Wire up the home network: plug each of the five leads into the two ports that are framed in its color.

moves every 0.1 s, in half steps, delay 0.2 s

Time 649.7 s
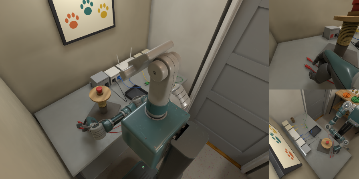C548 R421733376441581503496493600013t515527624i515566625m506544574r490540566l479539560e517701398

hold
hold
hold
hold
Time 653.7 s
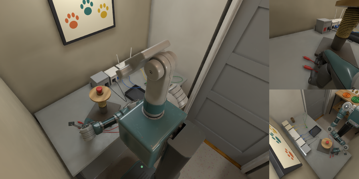C548 R419742379451587511522500598011t517527605i518564606m506544573r490540565l479539559e508703390

R492506500i500502501
R492506500
R492506500
R493506502
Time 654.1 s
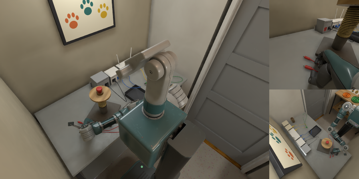C548 R418743380451587511522500598013t517527606i517567608m506544574r490540566l479539560e507703389

R493506502e490494502
R492506500e489492503
R492506500e489492503
R493506499e492494500
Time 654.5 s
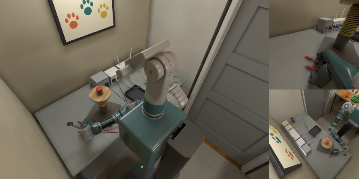C548 R416744380451587511522500598013t517527606i518567608m506544574r490540566l479539560e506702389

R496508499e493496499
R497510500e494496500
R497510500e493496502
R497510500e494496500
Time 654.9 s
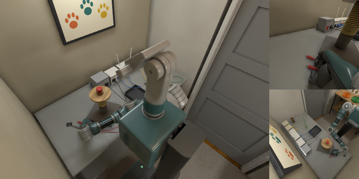C548 R414746381451587511522500598013t517527606i518567608m506544574r490540566l479539560e504701389

R499508499e496498499
R500506497
R501506499
R501506499
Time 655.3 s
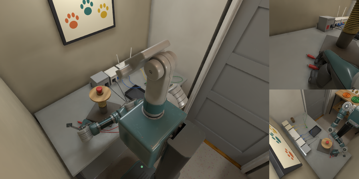C548 R414748381451587511522500598013t517527606i518567608m506544574r490540566l479539560e503700389

R501498499
Ri499500500
hold
hold
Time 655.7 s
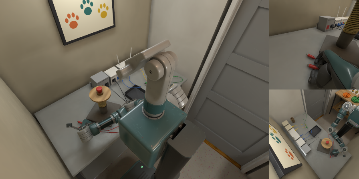C548 R414748381451587511521500598013t517527606i518567608m506544574r490540566l479539560e503700389

hold
Rr499500500
hold
R501502499
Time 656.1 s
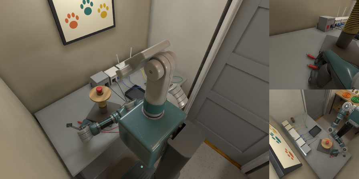C548 R414748381451587511522500598013t517527606i517567608m506544574r490540566l479539560e503701389

Rt500504500i500496500
Rt500505500i500495500
Ri501495500
Ri501495500r501500500
